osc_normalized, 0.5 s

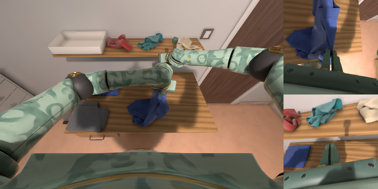R 684 -139 1203, 83 18 -53, 21 -98 0, 3. L 442 -131 1147, 33 -28 -90, -32 -93 17, 6. Base. Head 0 54. Camera 89 0 1606, 58 0 -81, 0 -100 0

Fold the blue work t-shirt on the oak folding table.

[0.000, 0.000, 0.000, 0.000, 0.000, 0.000, 0.99, 0.000, 0.000, 0.000, 0.000, 0.000, 0.000, 0.87, 0.000, 0.000, 0.000, 0.000, 0.000]
